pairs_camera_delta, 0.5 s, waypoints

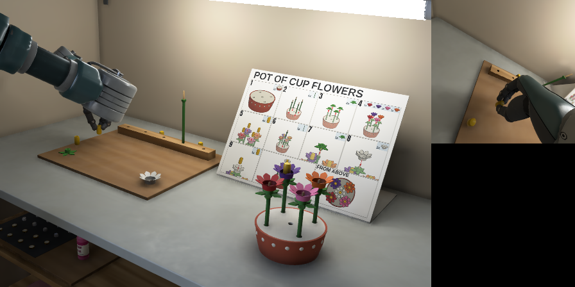R -345 -54 1501, -4 94 34, 79 -18 58, 6, tips 15 36 124, 23 57 125, 6 58 125, -9 41 57, -21 41 52. Base. Camera 543, 3 -94 -34

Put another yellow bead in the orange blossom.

position x=+89 y=+4 z=-89 rotation rx=+0.1 ry=+3.7 rz=+1.2 grip=-6 thumb thumb_x=+1 thumb_y=+13 thumb_z=-5 index index_x=-1 index_y=-7 index_z=-3 middle middle_x=+0 middle_y=-7 middle_z=-3 ring ring_x=-1 ring_y=+3 ring_z=-2 little little_x=+0 little_y=+0 little_z=+0 | base forward=+0 left=+0 turn_left=+0.0
